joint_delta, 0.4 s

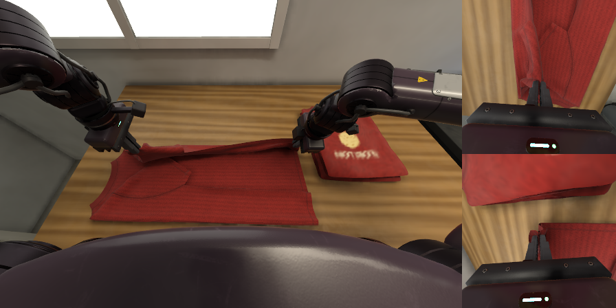R joints 122 60 -120 128 -71 -6 66, 447 -231 61, 32 0 -95, -95 0 -32, 5. L joints 151 63 -133 130 -83 23 -121, 375 277 135, 6 0 -100, -100 0 -6, 3. Torso joints 602. Base. Head 0 57. Camera 124 0 499, 54 0 -84, 0 -100 0

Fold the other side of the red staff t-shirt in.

R489526489541513443510495 L477572475582506419531497 B500500500
